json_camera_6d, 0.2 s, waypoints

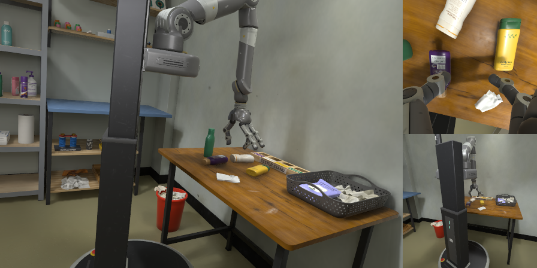R 178 45 1359, -6 97 23, 74 20 -64, 73, tips 0 -49 175, 30 124 157, 0 47 178, -30 125 157. Base. Camera 1162, 13 -97 -19
{"arm": {"position": [0.178, 0.045, 1.359], "rotation": [0.667, -0.127, 0.734, 0.743, 0.197, -0.640], "gripper": 0.073, "thumb": [0.000, -0.049, 0.175], "index": [0.030, 0.124, 0.157], "middle": [0.000, 0.047, 0.178], "ring": [-0.030, 0.125, 0.157]}, "base": [0.000, 0.000, 0.000]}

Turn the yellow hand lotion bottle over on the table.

{"arm": {"position": [0.223, 0.054, 1.362], "rotation": [0.643, 0.003, 0.766, 0.751, 0.194, -0.631], "gripper": 0.074, "thumb": [0.000, -0.051, 0.175], "index": [0.030, 0.124, 0.157], "middle": [0.000, 0.048, 0.178], "ring": [-0.030, 0.124, 0.157]}, "base": [0.000, 0.000, 0.000]}
